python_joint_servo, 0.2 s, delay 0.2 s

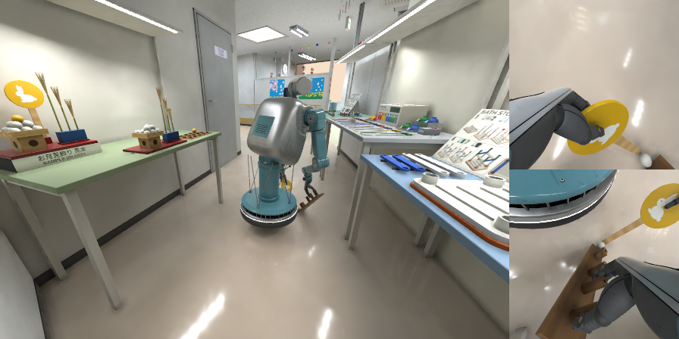R joints 31 15 -65 74 -4 -67 -23, 359 -160 251, 14 -72 -68, 11 69 -72, 75, tips 14 2 125, 21 93 126, 3 91 126. L joints 17 12 -19 64 15 -45 93, 385 194 203, -1 -66 -75, -18 -74 66, 3, tips 14 -38 124, 20 -56 125, 3 -55 125. Torso joints 16. Base. Camera -843 -1023 1036, 53 77 -37, 82 -57 -1
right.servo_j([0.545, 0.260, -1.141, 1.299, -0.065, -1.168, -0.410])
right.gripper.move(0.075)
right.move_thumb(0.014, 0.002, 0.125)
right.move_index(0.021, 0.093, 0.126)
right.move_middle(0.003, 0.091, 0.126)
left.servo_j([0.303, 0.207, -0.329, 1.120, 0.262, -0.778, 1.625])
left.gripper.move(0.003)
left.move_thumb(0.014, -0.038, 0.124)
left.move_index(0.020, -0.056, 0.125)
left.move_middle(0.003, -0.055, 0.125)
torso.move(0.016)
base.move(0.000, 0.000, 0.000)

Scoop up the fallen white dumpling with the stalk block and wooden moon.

right.servo_j([0.549, 0.236, -1.145, 1.269, -0.081, -1.161, -0.400])
right.gripper.move(0.060)
right.move_thumb(0.014, 0.031, 0.123)
right.move_index(0.019, 0.080, 0.127)
right.move_middle(0.005, 0.075, 0.124)
left.servo_j([0.308, 0.190, -0.328, 1.101, 0.244, -0.768, 1.639])
left.gripper.move(0.000)
left.move_thumb(0.018, -0.067, 0.110)
left.move_index(0.020, -0.037, 0.116)
left.move_middle(0.005, -0.044, 0.119)
